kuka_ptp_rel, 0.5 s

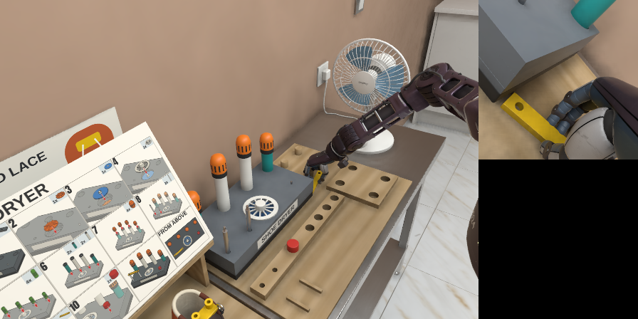R joints 65 78 -108 84 50 -14 49, 441 -460 23, 1 0 -100, 99 -11 1, 14, tips 13 28 103, 20 54 105, 6 54 105, -8 34 49, -18 34 44. Torso joints 714. Base. Camera 322 514 794, 30 -77 -57, -95 -31 -8

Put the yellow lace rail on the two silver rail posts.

PTP_REL {A1 9.41, A2 7.31, A3 0.67, A4 8.14, A5 13.37, A6 -8.83, A7 -15.30}
GRIP(0.3)
SET_ring({ring_x 0.1, ring_y 1.8, ring_z -1.6})
SET_little({little_x -0.3, little_y 1.1, little_z -1.7})
